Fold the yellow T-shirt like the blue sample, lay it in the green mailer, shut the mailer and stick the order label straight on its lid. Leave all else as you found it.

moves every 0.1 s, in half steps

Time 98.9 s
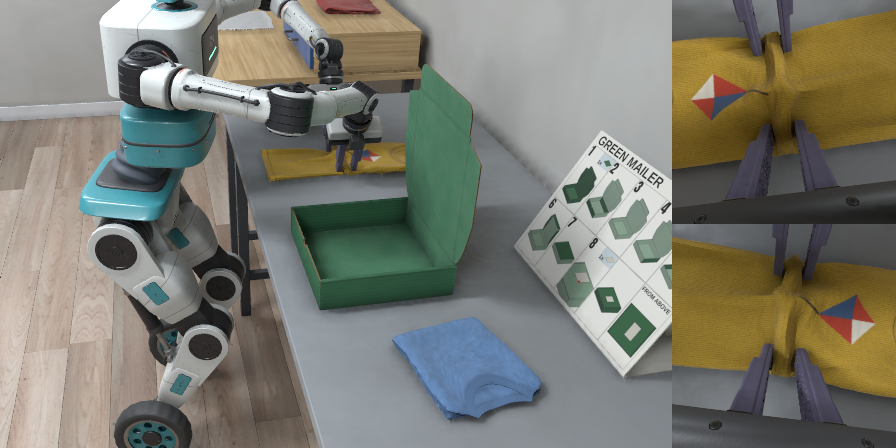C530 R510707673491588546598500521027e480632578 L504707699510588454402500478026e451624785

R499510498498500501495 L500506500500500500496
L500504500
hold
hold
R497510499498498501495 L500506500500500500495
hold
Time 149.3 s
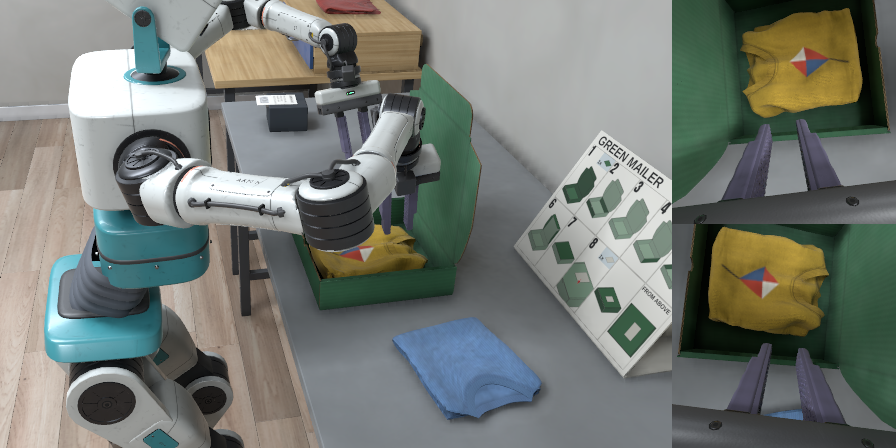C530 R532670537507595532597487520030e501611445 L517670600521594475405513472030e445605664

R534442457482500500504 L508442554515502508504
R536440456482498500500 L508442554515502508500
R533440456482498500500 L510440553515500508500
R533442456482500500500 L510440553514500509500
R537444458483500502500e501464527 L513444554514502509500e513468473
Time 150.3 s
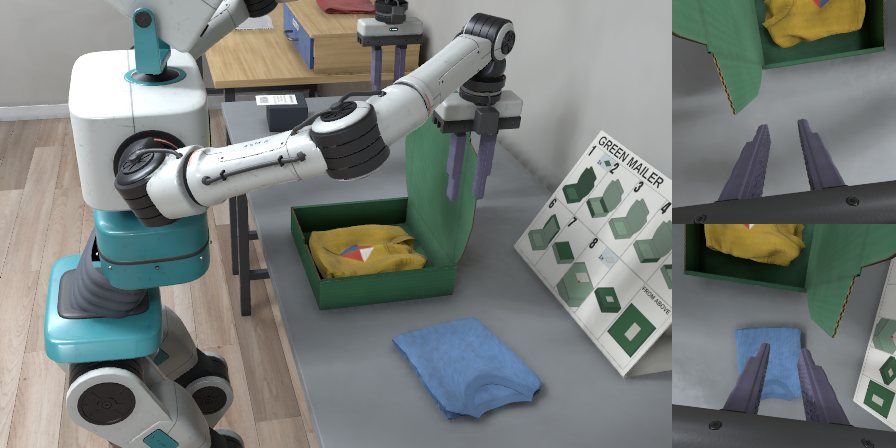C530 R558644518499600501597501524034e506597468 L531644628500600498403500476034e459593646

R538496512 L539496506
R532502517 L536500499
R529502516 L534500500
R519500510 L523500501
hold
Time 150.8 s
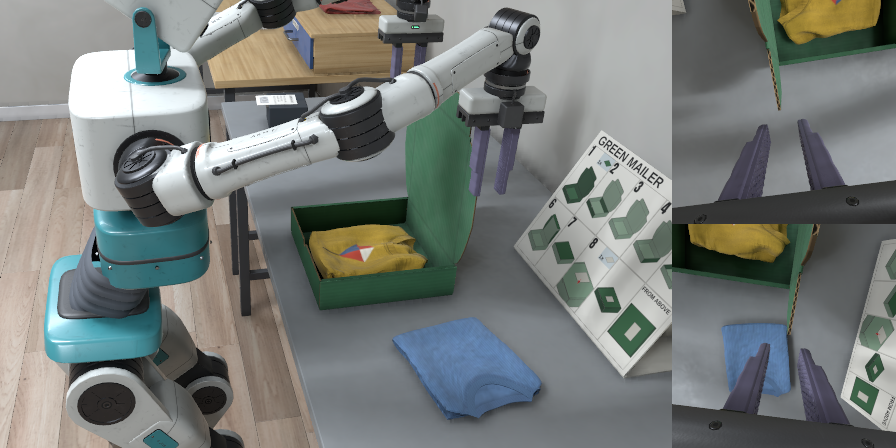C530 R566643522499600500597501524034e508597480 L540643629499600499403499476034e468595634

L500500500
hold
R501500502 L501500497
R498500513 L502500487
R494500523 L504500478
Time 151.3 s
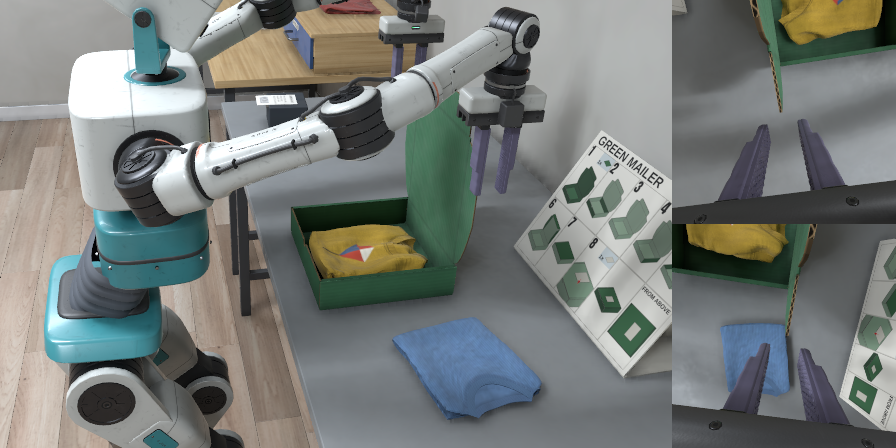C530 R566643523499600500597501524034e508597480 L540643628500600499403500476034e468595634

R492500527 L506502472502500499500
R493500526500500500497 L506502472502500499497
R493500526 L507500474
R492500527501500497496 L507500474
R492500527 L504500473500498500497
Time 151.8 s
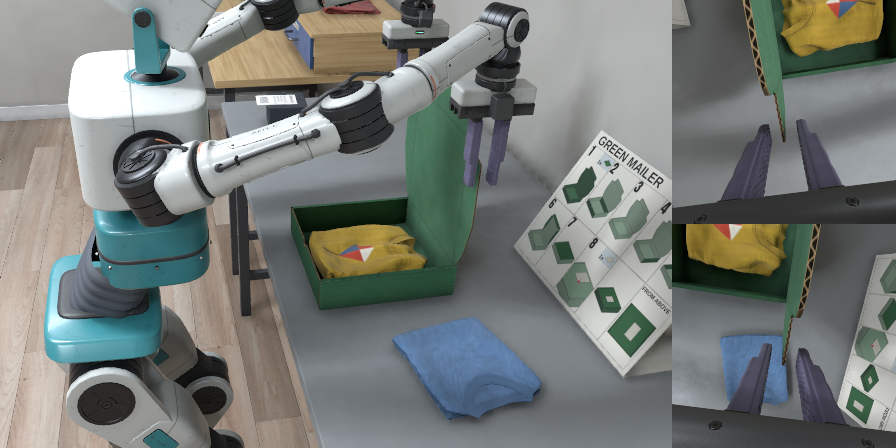C530 R564643530500600500597500524030e508597484 L542643620500600500403500476031e470595630

R492498524 L504500473
R497500515 L503500485
hold
L500500500
R500500500500500500492 L500500500500500500492
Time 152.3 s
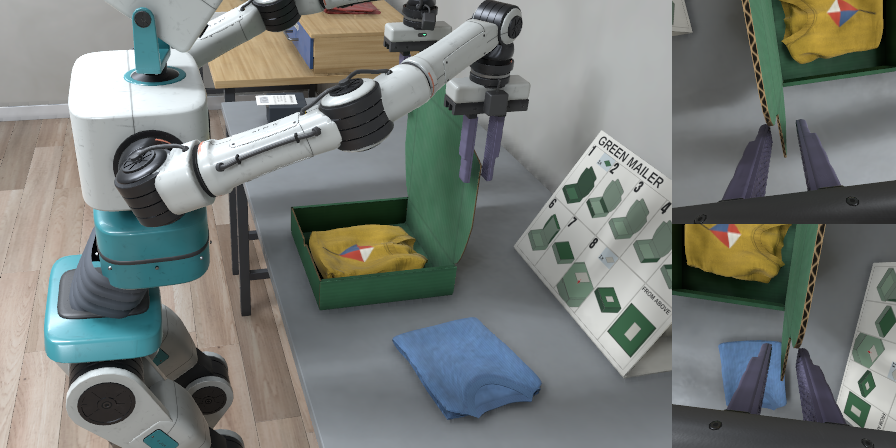C530 R563643534500600500597500524030e508597486 L542643617500600500403500475030e470595628

hold
hold
hold
R500500500500500500491 L500500500500502500492
hold
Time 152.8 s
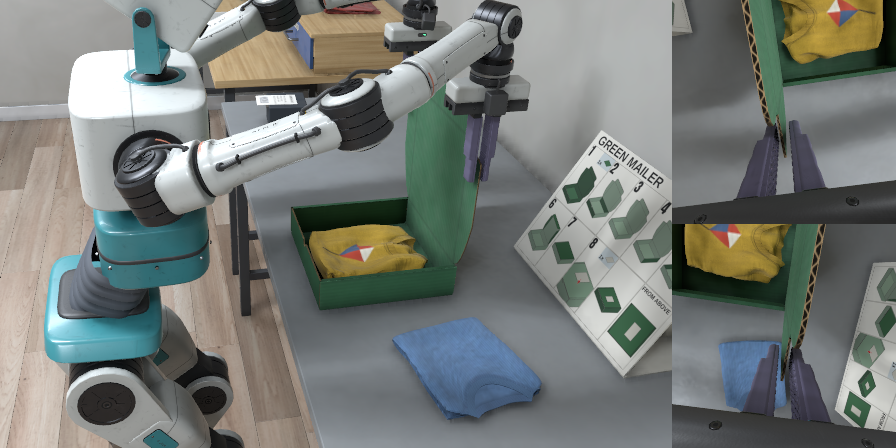C530 R563643534500600500597500524013e508597486 L542643617500600501403500476014e470595628

hold
R500500500500500500494 L500500500500498500494
hold
hold
hold
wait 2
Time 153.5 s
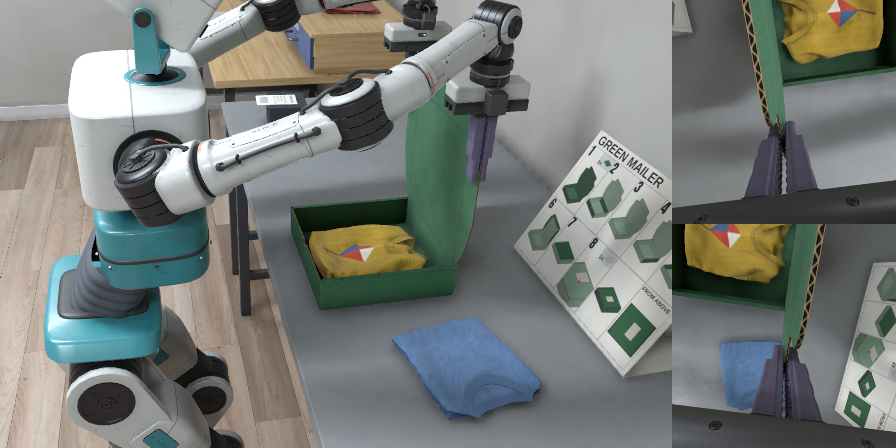C530 R563643534500600500597500524004e508597486 L542643617500600501403500475005e470595628

R495500498501514502500 L495500498499488498500
R489498497501528502500 L489500497497472499500
R487498498500532500500 L488498495498466501500
R487500498500534500500 L488498495500466500500
R487500500500534500500 L490498494500466500497
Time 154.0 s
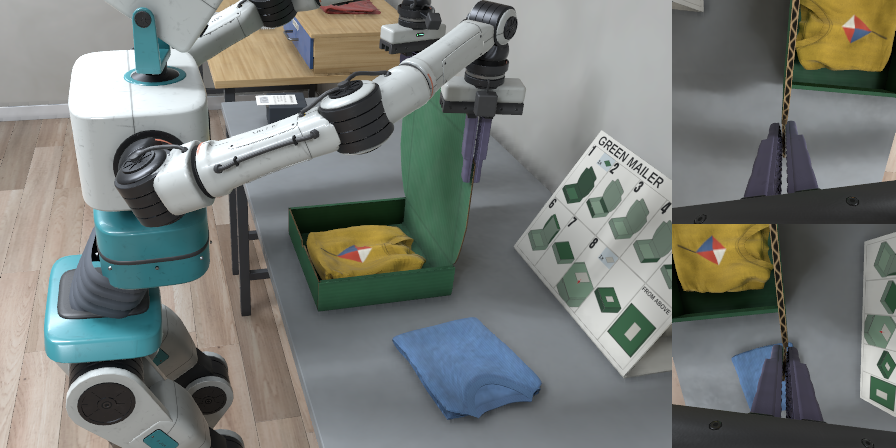C530 R560643533500600500600500497005e508596483 L539643616501600500413500451006e468594632

R488498502500534500500 L490500494500466500500
R488500504501534502496 L491500491500468500500
R488500504501534502497 L492500493500466500505
R487498505500534500500 L493500490500466500500e492488502
R487498505500536500509 L492498489500466500500
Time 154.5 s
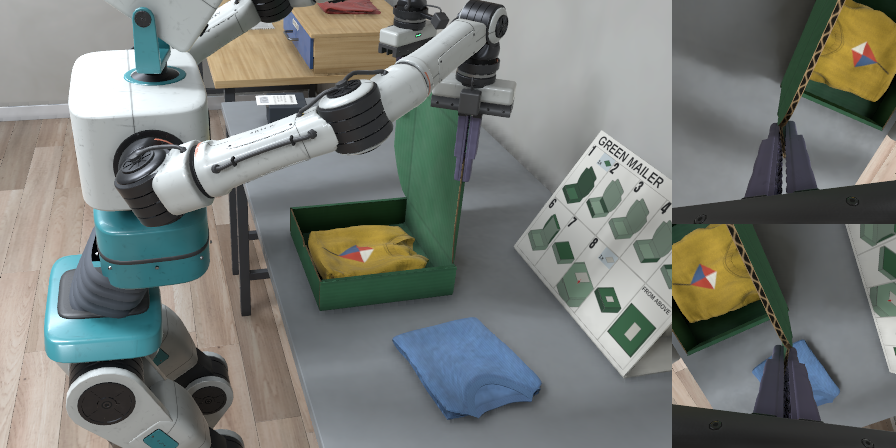C530 R557643534500600500594500466006e507595480 L537643614501600500433501426006e466592634

R488500504500536500500 L492498489500464500500
R489500508501534502500e496490502 L493500488500466500500
R489500510501534502500 L495500487500466500500
R488498511500534500500 L495500487500466500500
R489498513500534500500 L496500484499466498500
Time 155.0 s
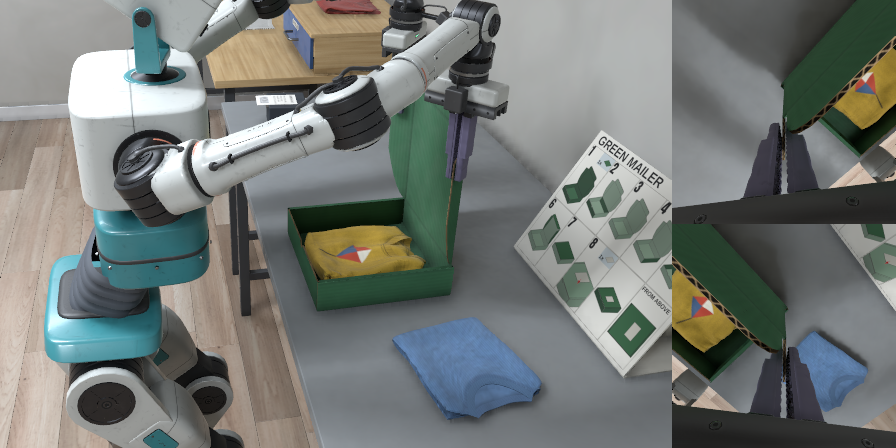C530 R554643535500600500577500437006e506593479 L535643611500600501461501408006e465590634

R489500513501534502500 L498500483499466498500
R490500515501532502500 L498500483498466501500
R491498514500532500500 L498500483498466501500
R492498515502534499500 L499500485500468500497
R492500515502534499500 L501500484500468500500
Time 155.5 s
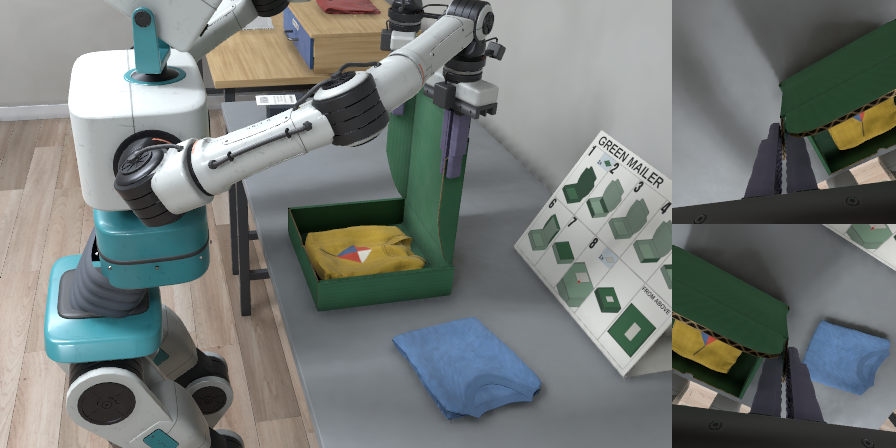C530 R552643537500600500553500415006e506592480 L534643608500600501492501400006e465589633

R494500514500534500500 L501500481500466500500
R494500514500534500500 L502500486500466500505
R495500516502532499500 L502500486499466498500
R494500514500530500500 L503500485499468498500
R497500511501518502500 L503500489500482500500
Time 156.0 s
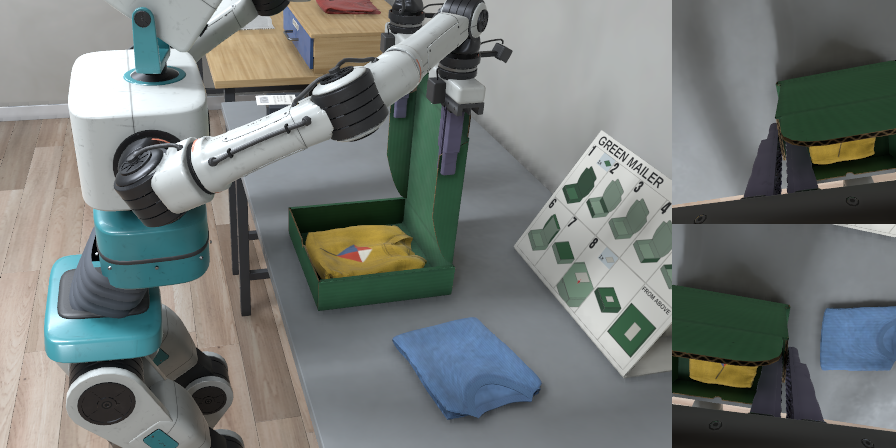C530 R551643540500600500525500403005e505591482 L535643605500600500523500403006e465588631

R498498505501506502500
hold
hold
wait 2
R498500505502506499500 L499500494500492500500
R496500509502514499500 L500500491500484500500
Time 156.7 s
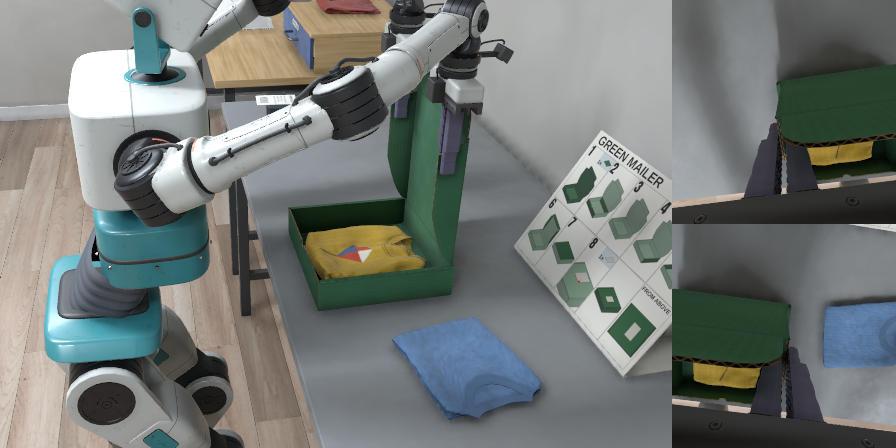C530 R550643541500600500522500402005e505591482 L535643605500600500526500404006e465588630

R497498511500518500500 L501500488499484498500e498490492
R497498511500518500500 L502500490499484498500
R497498511502516499500 L502500490500482500500
R498500510502516499500 L502498490500482500500
R498500510500518500500 L503498489500482500500
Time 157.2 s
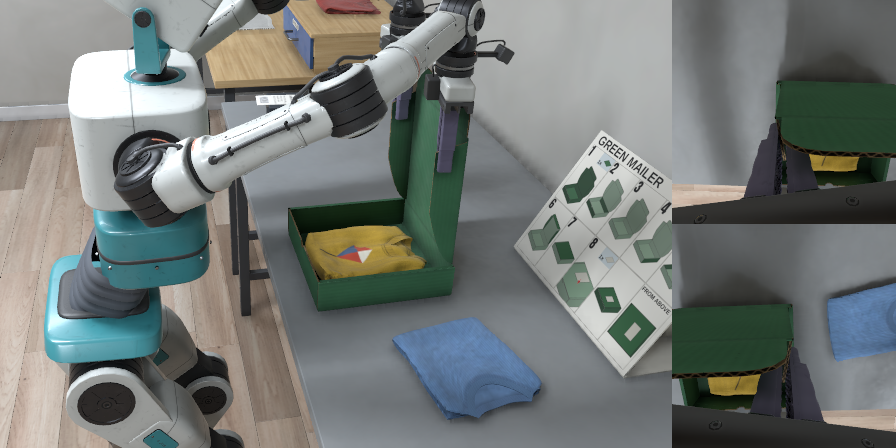C530 R550643543501600500505500400006e505591483 L535643603500600501543500410006e465586629

R498498510500518500500 L504500491500484500500
R499500512500516500500 L504500491500484500500
R501500511502516499500 L504500491499482498500
R499498512502518499500 L504500491499482498500
R499498512500518500500 L504498491500482500500
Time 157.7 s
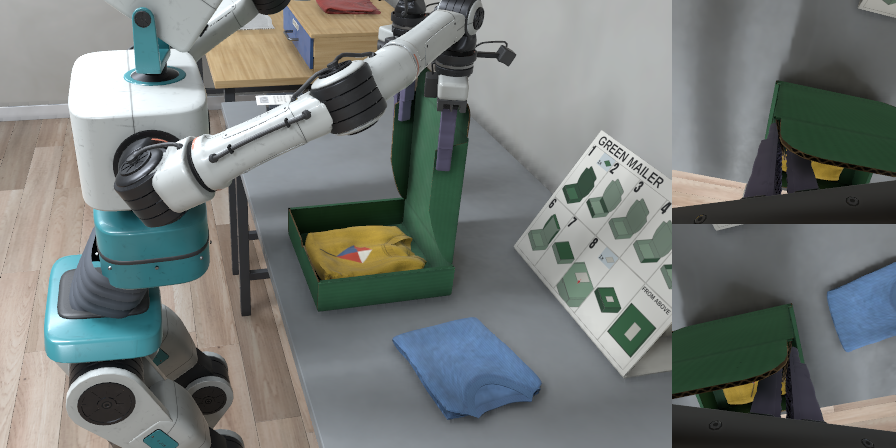C530 R550643544501600500487500401006e505590485 L536643601501600500558500419006e465586627

R500498513501524502500e495492516 L506498490500476500500
R501500515500528500500 L507500487500472500500
R501500511500520500500 L506500490500482500500
R499500507
hold
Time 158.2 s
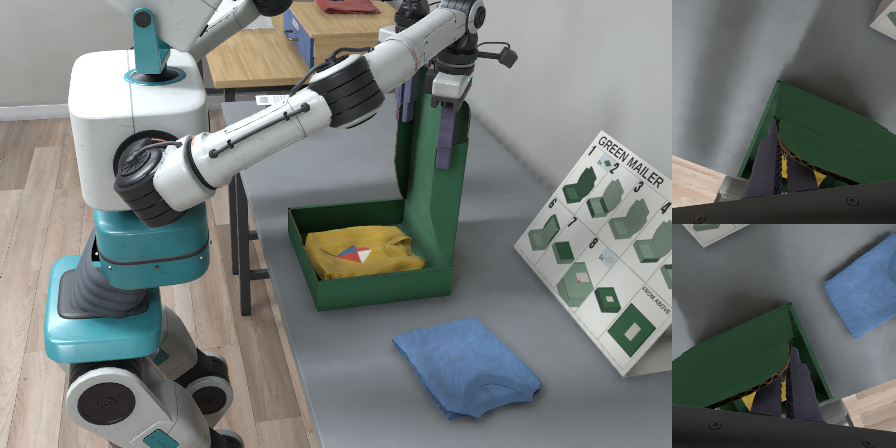C530 R550643546500600500468500405006e504589488 L537643600500600501572500430006e467586624

hold
hold
R496498502502490499503 L498498496498508501503
R496498500502482499506 L496498497498516501506
R497500499500478500500 L496500497497520499500
R498500496500480500504 L496500500500520500510
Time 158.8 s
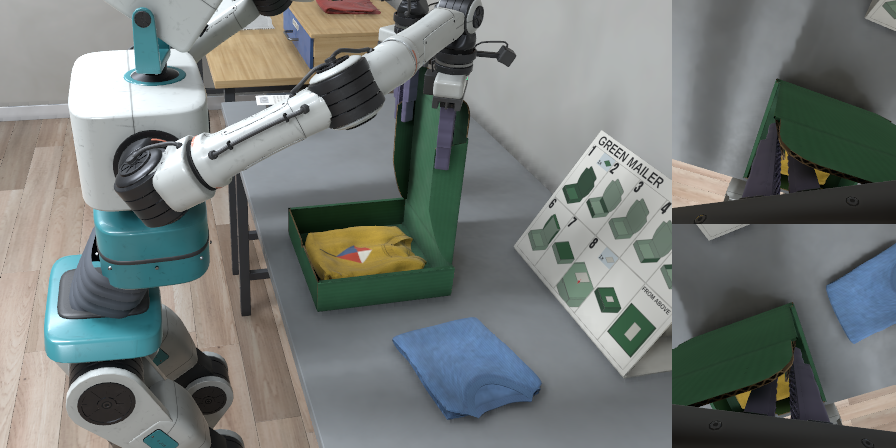C530 R550643546500600500478500402012e504589487 L536643600500600500565500424013e466586626

R498500496500480500500 L496500502500520500500
R498500496500480500504 L496500502500520500504
R498500496501482502500 L497500506500518500500
R499500494501482502504 L497500506500518500504
R501500493500482500500 L497500504500518500500
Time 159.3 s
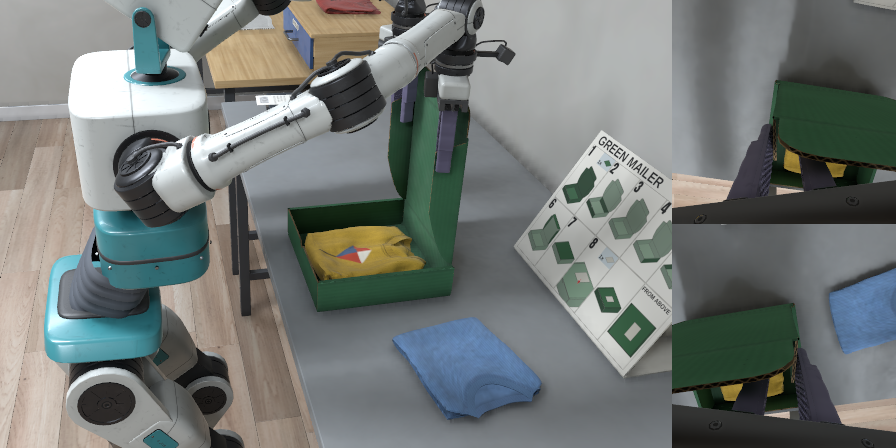C530 R549643544500600500496500400025e505590485 L535643601500600500551500414025e466586628

R499500494500482500503 L497500504498518501503
R500500496500482500500 L497500506498518501500
R502500495500482500503 L497500506500518500503
R502500495502482499500 L498500505500518500500
R501500493502482499503 L498500505500518500503
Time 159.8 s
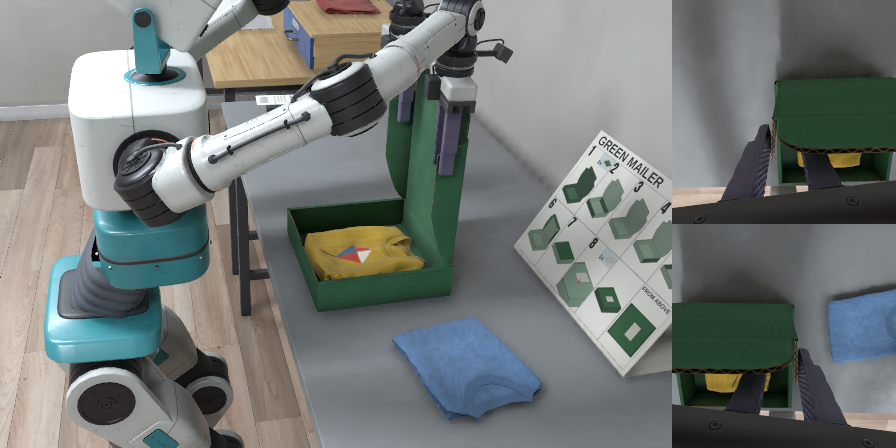C530 R550643543500600501514501401031e505590483 L534643603500600499534500406031e465587629

R501500493500482500500 L498500505500518500500
R502500495498484501500 L498500505500516500500
R500500496500486500500 L498500505500514500500
R501500497500490500500 L499500503500510500500
R501500497500492500500 L499500503500508500500
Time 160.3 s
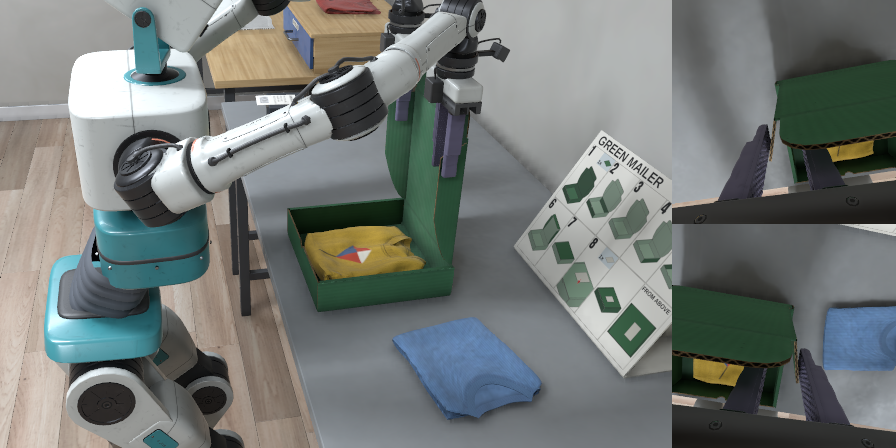C530 R550643541500600500528500404034e505591482 L534643604500600500521500402034e465587631

R501500497500492500503 L499500503500508500503
hold
R500500500500498500500 L500500500500502500500
hold
hold
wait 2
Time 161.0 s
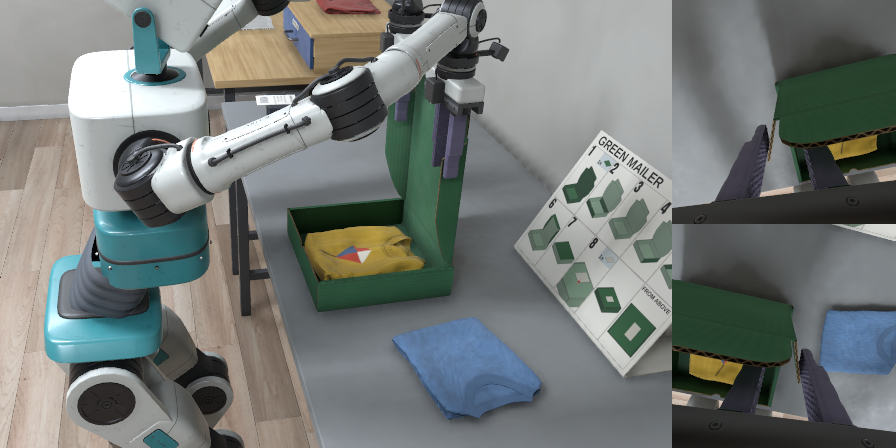C530 R550643541500600500532500405037e505591482 L534643604500600500517500401037e465588631

R486500496500502500497 L486500498500498500497
R474500489 L471500497500496500495
R470498486500504500495 L466498495500496500500
R470498486501504502500 L466498495500496500500
R470500486501504502500 L467500497500496500500e476484519
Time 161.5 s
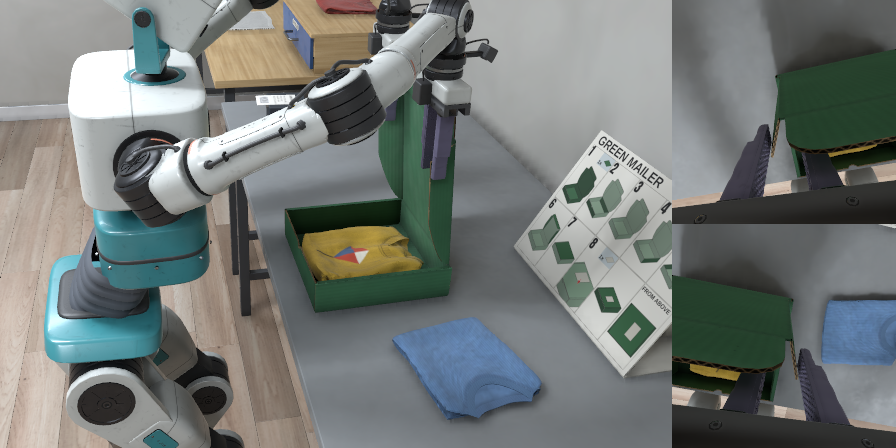C530 R544643538500600500529500404032e504590475 L527643604500600500520500402032e460585636

R473500487501504502468 L470500498498496501468
R486500487506506503500 L480500504491494500500
R500502487514508506500 L492502511483492498500
R511504478518512509500 L500504525480488497500
R516502474521514509500 L502502530478486496500
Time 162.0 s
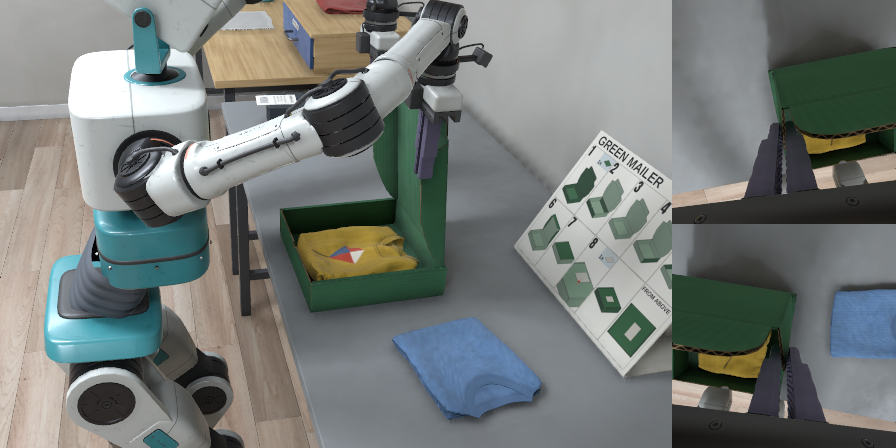C530 R540643536498600508526508404009e503591468 L523643603501600491523491403007e455585643

R515504472523514510500 L502502535476484497500
R515504472524516512500 L501504536476482497500
R516506469524518512500 L501504536475482495500
R516506469524518512500 L501504536473482496500
R516506469524518512500 L502504538471482497500
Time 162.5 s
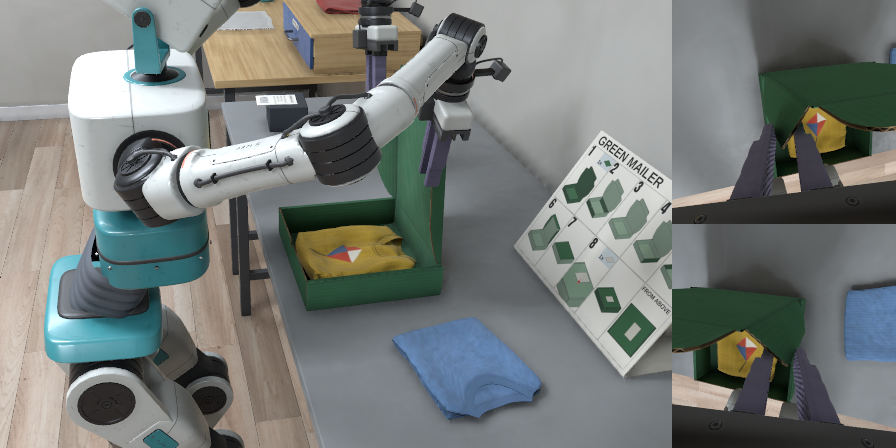C530 R542643532494597525517526405012e502597457 L523643608506597476530475408018e450589652

R517506477525516514500 L503506532470482498500
R515502499524510512500e496520475 L514502509471488497500
R511500503515506508500 L513498502483492498500
hold
hold
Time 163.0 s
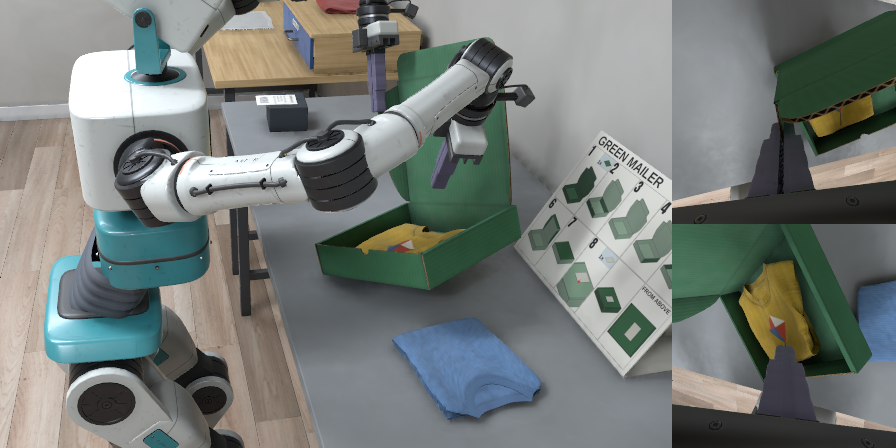C530 R546644529489591541507541409000e501601451 L525644612510592461538460417002e447595658

L500500500500500500500
L500500500
hold
hold
hold
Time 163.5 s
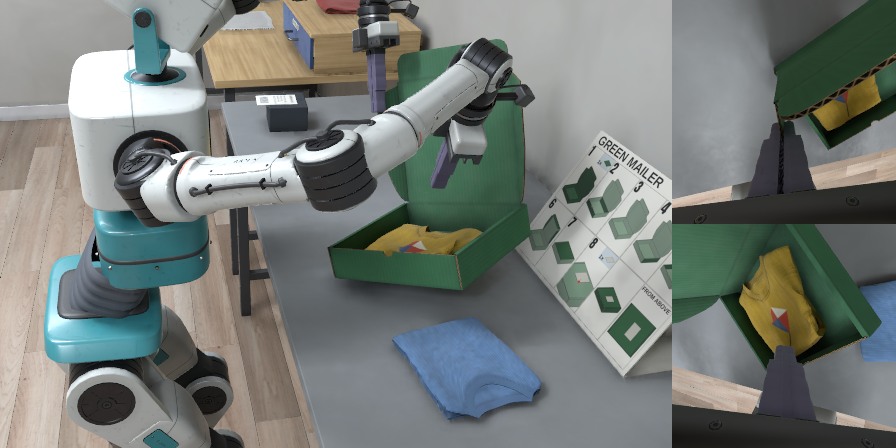C530 R546644529489591541507541409000e501601451 L524645612509592462539462416002e447594658

hold
hold
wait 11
R475496479
R454490459
R458488463 L501494497499504498500
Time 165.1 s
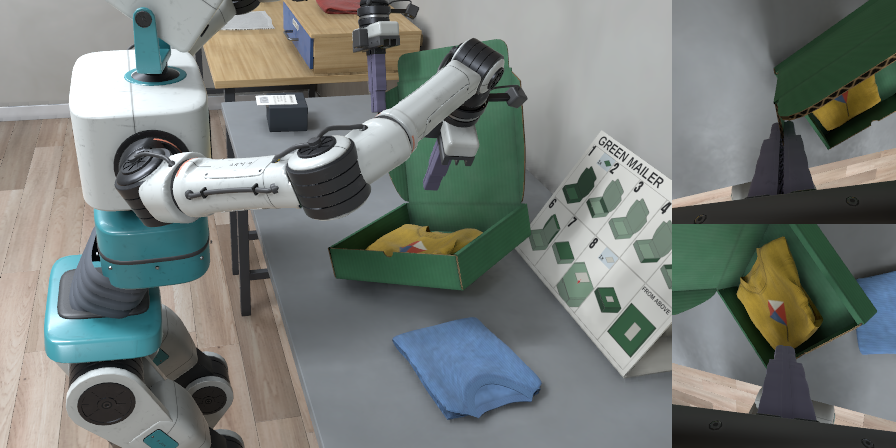C530 R541643525489591541507541409000e498602445 L525645612509592462539462416002e447595658

R473490478 L504492500502508499500
R479494486 L507494501504510500500
R481498485 L506492499504510500500
R480498483 L504490498502510499500
R480500483 L504492500502510499500
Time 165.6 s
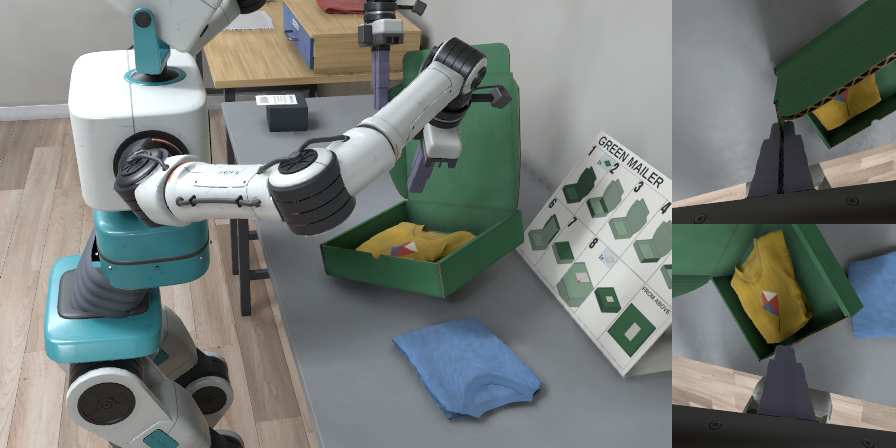C530 R534642520489591541507541409000e494603439 L526643612505594466531467411002e451593654

R481500485 L504494500504510500500
R481500485 L506492499504510500500
R481500485 L505492497502510499500
R481500485 L506492499502510499500
R479500486 L504492500502510499500
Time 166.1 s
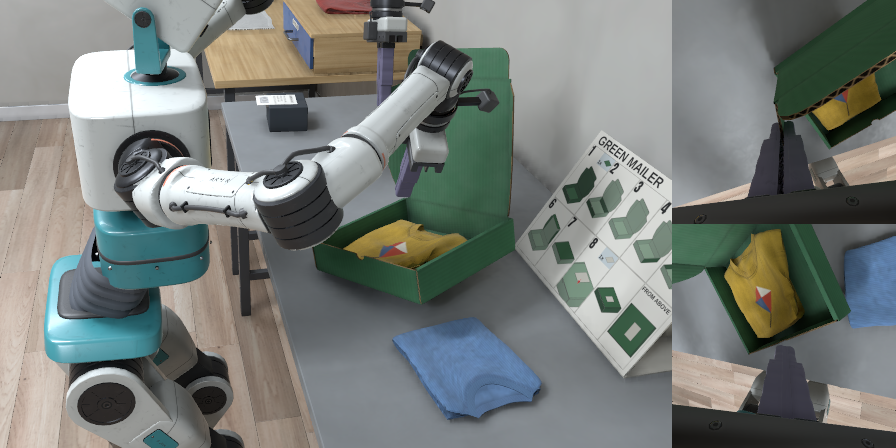C530 R529642516489591541507541409000e490604434 L527641612501596471522472407002e455592649

R480500483 L504492498502510499500
R480500483 L504492498502510499500
R481500485 L505492497503510501500
R481500485 L505492497503510501500
R481500485 L505494497504510498500
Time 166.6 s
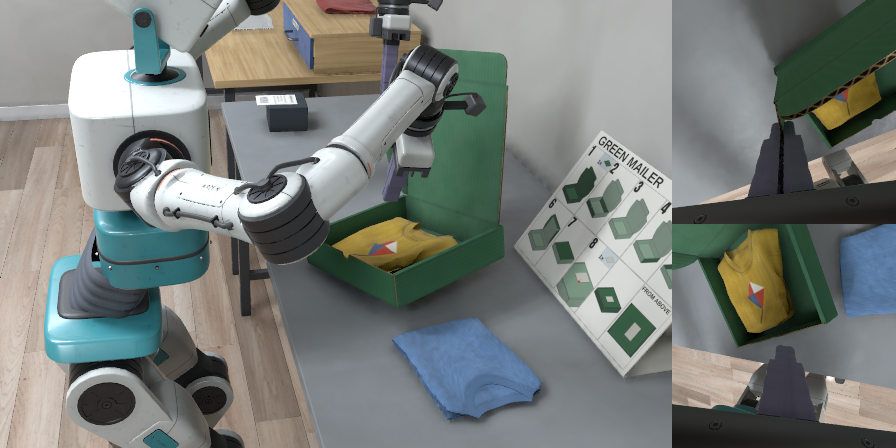C530 R524642511489591541507541409000e486607429 L528639612497597476513477404002e459591644

L504494498504510498500
R496498497 L504492498503510501500
R500500500 L504492498503510501500
L504494498503510501500
L504492498504510500500
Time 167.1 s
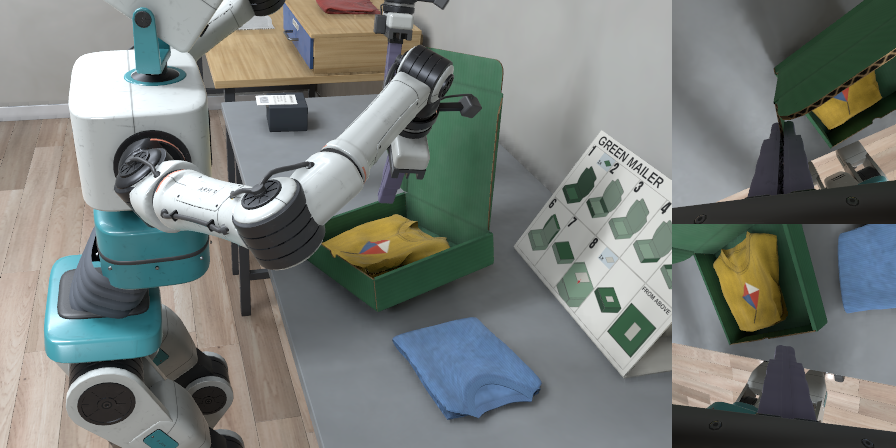C530 R522642510489591541507541409000e485607428 L529638611495598482503482402002e462590639

L503494496504510500500
L503494496503510501500
L504494498503508501500
L504494498503510501500
L503494496504510500500
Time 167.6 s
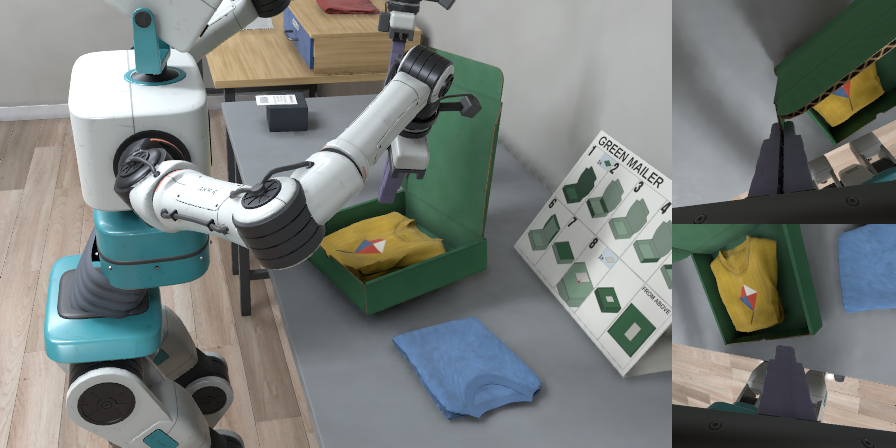C530 R522642510489591541507541409000e485607428 L530636611492599488494488401002e465589633

L503494496504510500500
L501494497503510501500
L501494497504510503500
L503494496504510503500
L503494496504510500500
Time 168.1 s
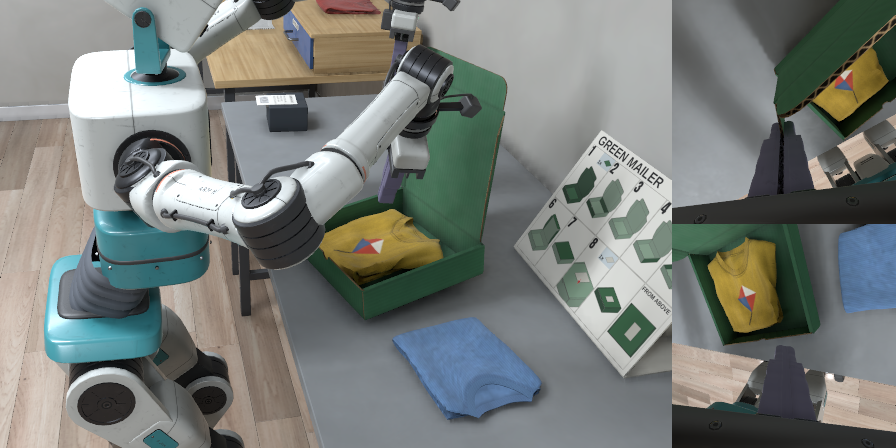C530 R522642510489591541507541409000e485607428 L531635610490599495485494401002e467589628

L501494497504510500500
hold
hold
hold
hold
hold
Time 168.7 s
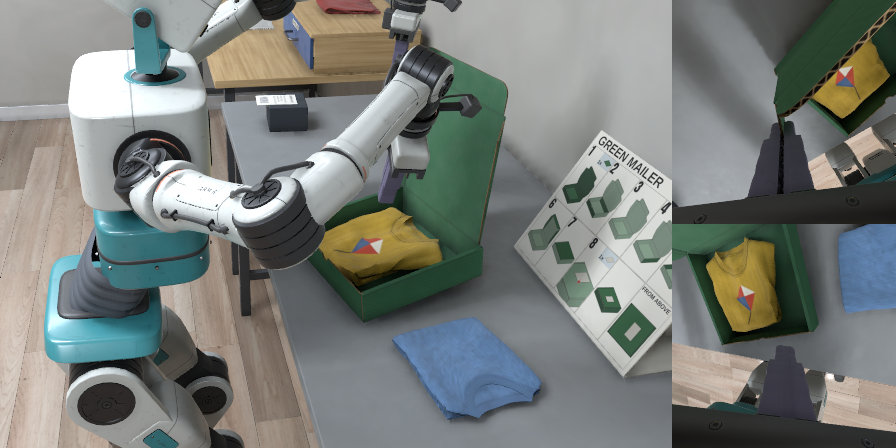C530 R522642510489591541507541409000e485607428 L531634610489599499480497402002e468589626

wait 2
L502498499497502499500
L503498501497504499500
L501500502498508501500
L501500502498510501500
L502498504497510499500
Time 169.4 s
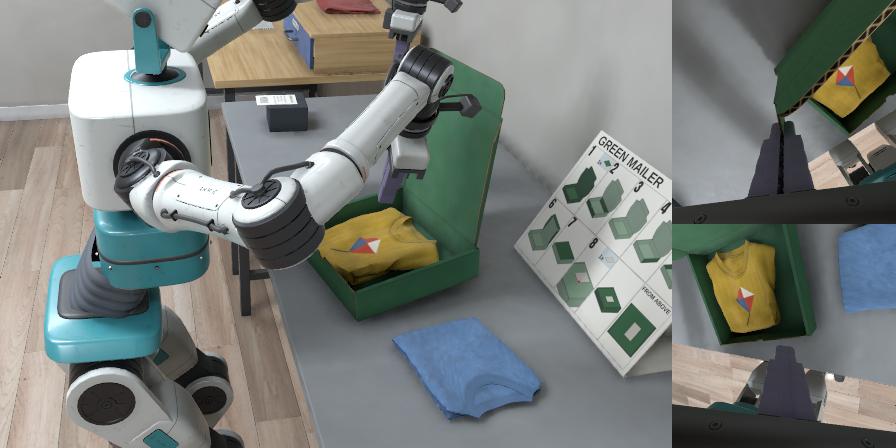C530 R522642510489591541507541409000e485607428 L531634610489599499475496403002e468589625

L502498504497510499500
L502498504497512499500
L504500503498512501500
L505500504498512501500
L502498504497512499500
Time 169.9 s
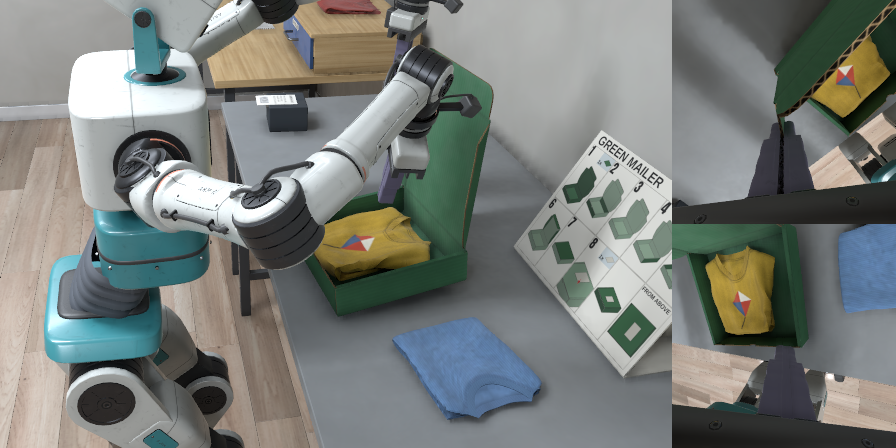C530 R522642510489591541507541409000e485607428 L532634611489599500465496407002e469590624

L502498504497510499500
L502498504497508499500
L501500502498506501500
L501498502498506501500
hold
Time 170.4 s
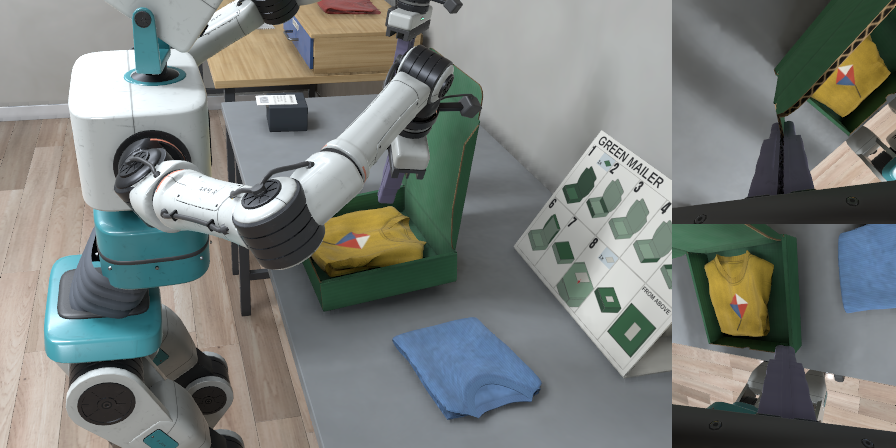C530 R522642510489591541507541409000e485607428 L533634612489599501457496410002e469590623

hold
L499504498
L499508498
L500508500
L500508500
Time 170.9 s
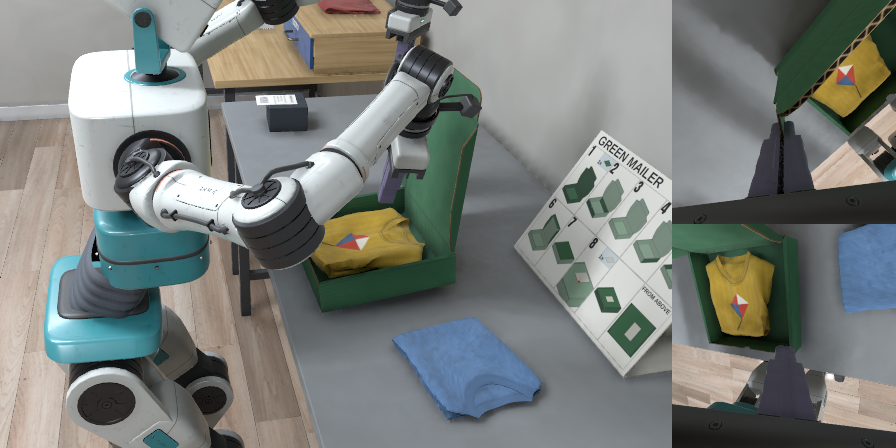C530 R522642510489591541507541409000e485607428 L533636612489599501457496410002e469590624

L499510498
L499510498
L500508500
L500508500
L500508500
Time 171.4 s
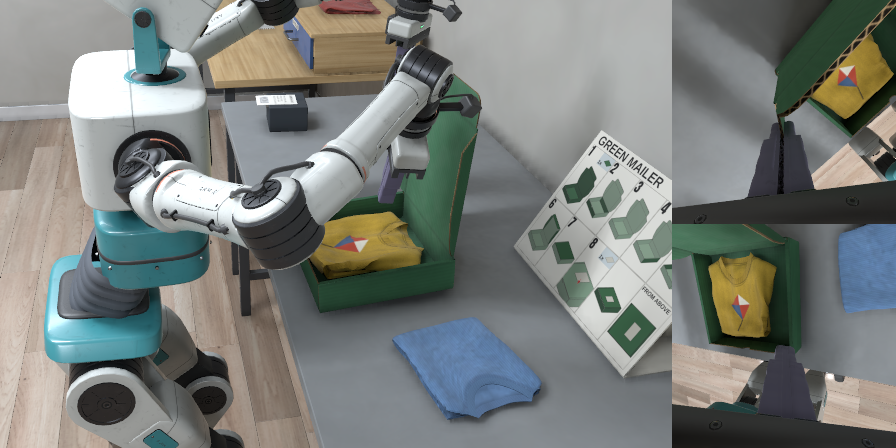C530 R522642510489591541507541409000e485607428 L533638612489599501457496410002e469591626

L497508499
L497508499
L500508500
L502510499
L501508497
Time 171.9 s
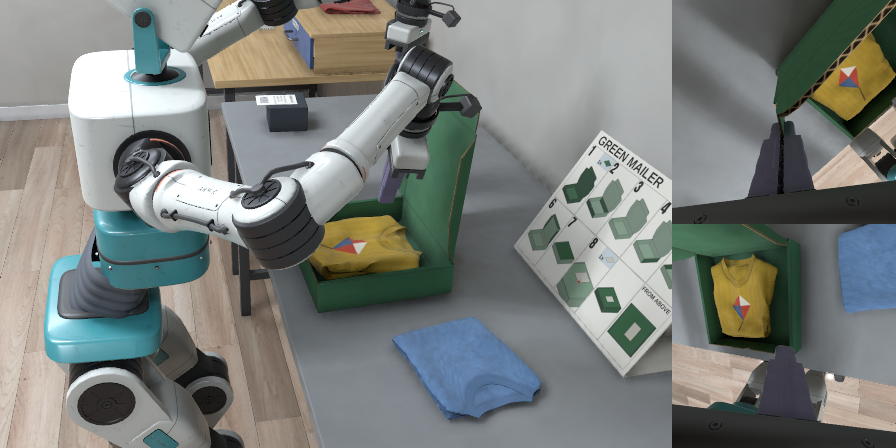C530 R522642510489591541507541409000e485607428 L533641612489599501457496410002e469592628

L499504498
hold
hold
hold
L500500500500500500516
hold
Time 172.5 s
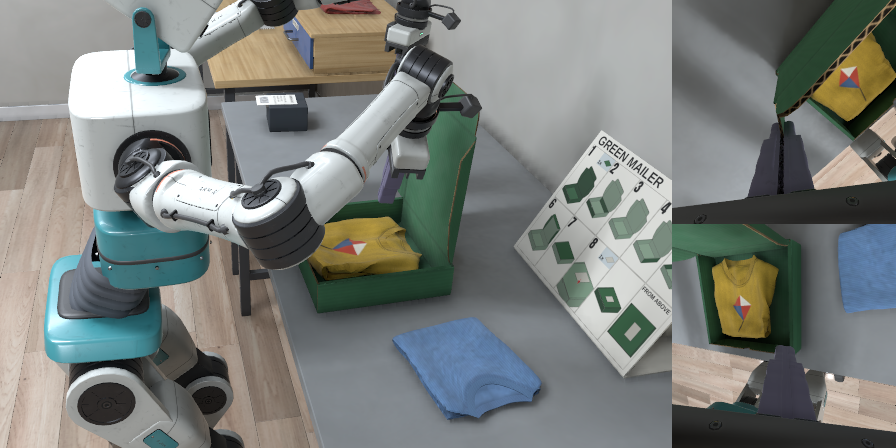C530 R522642510489591541507541409000e485607428 L533642612489599501457496410002e469592628

hold
hold
L500500500500500500517
hold
hold
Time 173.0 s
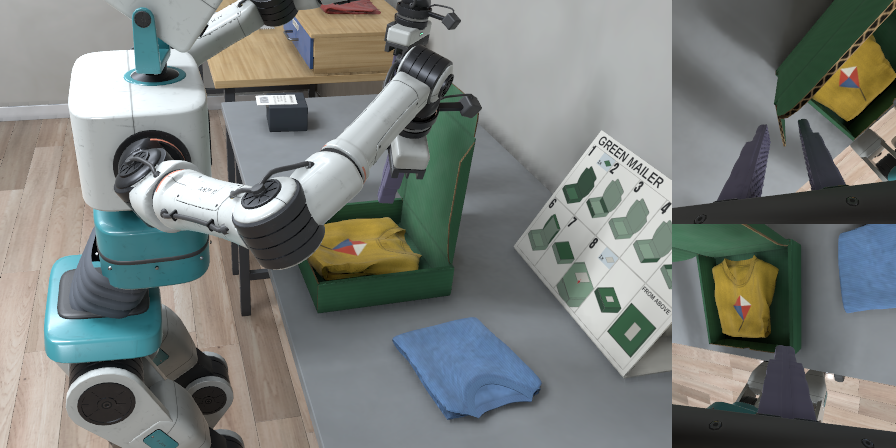C530 R522642510489591541507541409000e485607428 L533642612489599501457496410035e469592628

hold
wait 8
L488498507
L473498512
L467496515
L470496516
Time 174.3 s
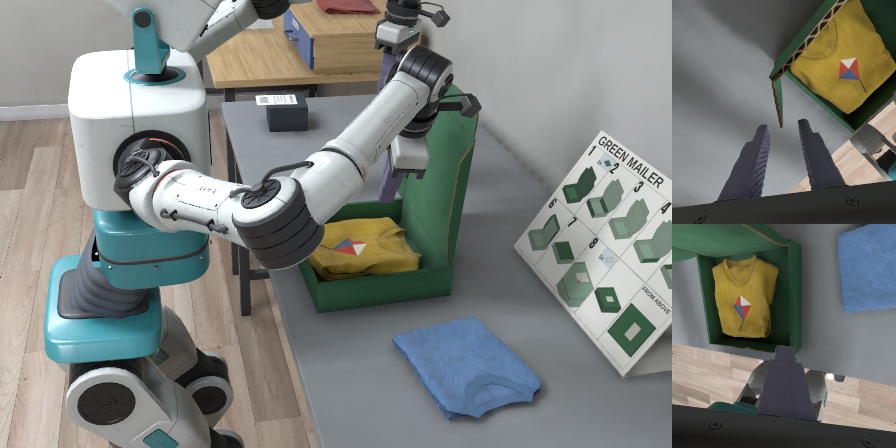C530 R522642510489591541507541409000e485607428 L527641615489599501457497410035e465590634

L472496515
L473496512e473486526
L481498508
hold
hold
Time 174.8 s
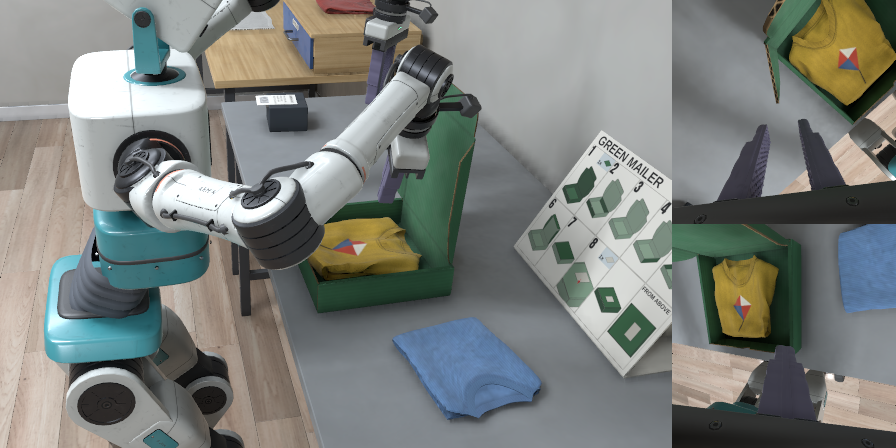C530 R522642510489591541507541409000e485607428 L523641617489599501457496410035e460588640

hold
R496508509500488491500 L491508491496510493497
R491516518501478484500 L482518482494518485494
R489520522499474480500e497496499 L477518483493520483500
R488520520499474480500 L478518480492522484491
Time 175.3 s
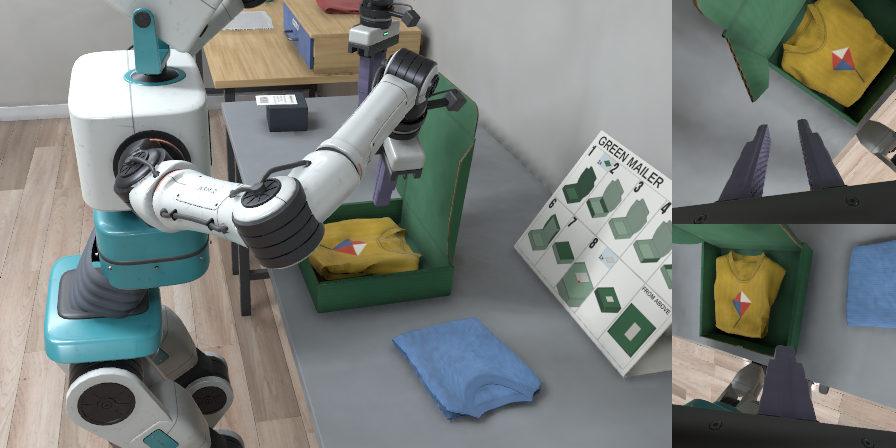C530 R520645514494592539526539412000e485607428 L519644614500600498445498416026e454588647

R490520519499474480500 L480518479493522486500
R491520521500476479500 L480518479494522485497
R491520521501476481500 L477518478492522484500
R491518521500474482500 L477518478492522484497
R491518521499474480500 L478520480493522486500
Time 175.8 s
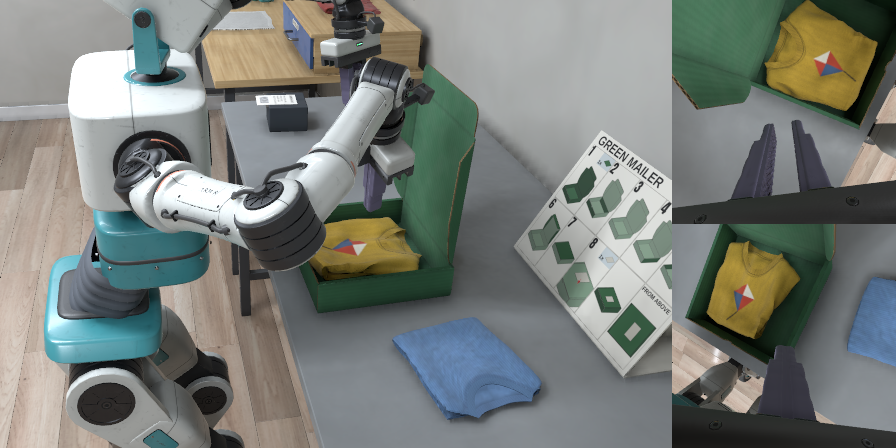C530 R518651520502593537554531421000e486608428 L513649608514599490429503430020e445592658

R491520523499474480500 L480520479493520488500
R496520522498474483500 L488520481496516488500
R502520521497472486500 L496522484498514492496
R505522522497472486500 L502522486499512494500
R505522522496472484500 L502522486501510493500
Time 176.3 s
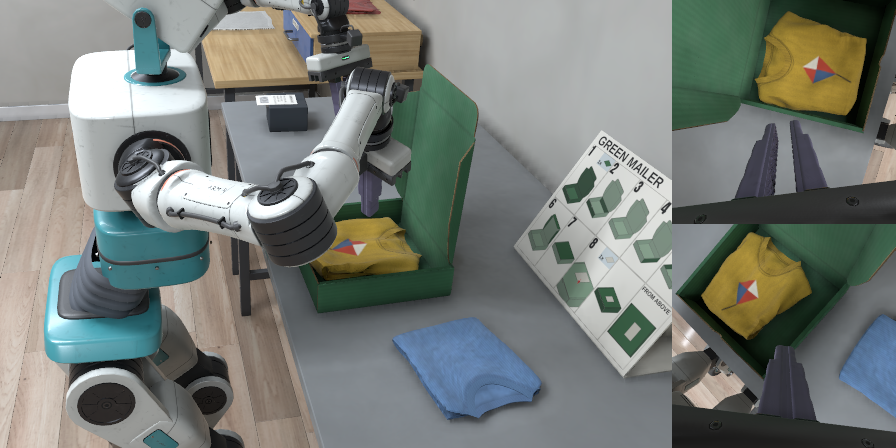C530 R517657526507593536576518438000e489608431 L511655603521597485420508441016e441596663

R505522522496472484500 L501524484501510493500
R506520524496472484500 L501524484499510494495
R508520523496470484500e513494516 L502522486501510493500
R506520524496470484500 L499522485501512493500
R505520522496472484500 L499522485499512494500
